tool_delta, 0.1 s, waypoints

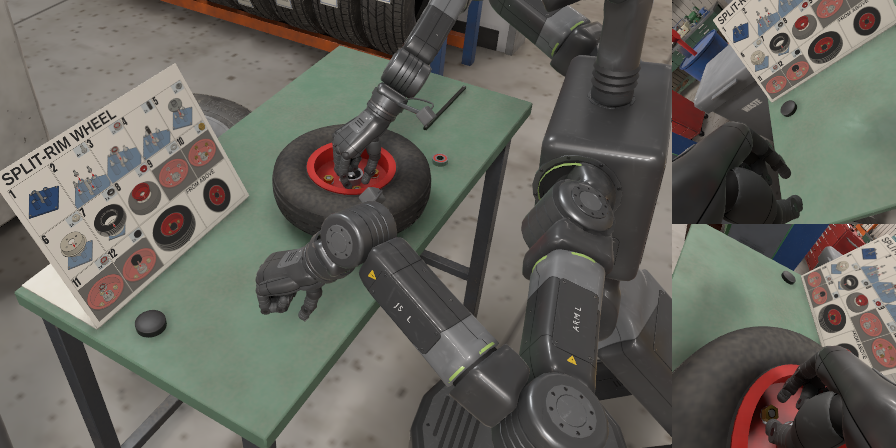R 39 844 1081, 0 100 0, -88 0 -47, 10, tips 15 29 124, 15 65 125, 7 43 74, -10 40 66, -21 39 60. L -64 775 694, 0 100 0, 92 0 -38, 10, tips 15 -29 125, 15 -65 126, 6 -43 74, -10 -40 67, -22 -39 59. Base. Camera 940, 0 66 75, 100 0 0

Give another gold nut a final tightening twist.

R500500512500500501501t500500500i500500500m500500500r500500500l500500501 L501500500t500500500i500500500m500500500r500500500l500500500 B500500500
